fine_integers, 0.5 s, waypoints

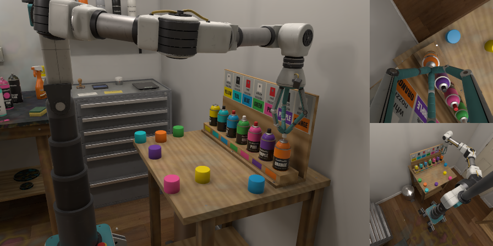R 668 -479 1031, 0 0 -100, -50 86 0, 1, tips 0 -8 198, 6 4 198, -6 4 198. Base. Camera 28 -1172 1364, 36 87 -33, 92 -38 1
66844,-47852,103070,8154,-30301,-24,143,0,-802,19803,552,361,19843,-572,355,19814,0,0,0

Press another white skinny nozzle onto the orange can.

66853,-47797,102122,8152,-30313,-10,877,0,433,19357,-1194,-691,18991,1126,-651,19011,-4,-12,0
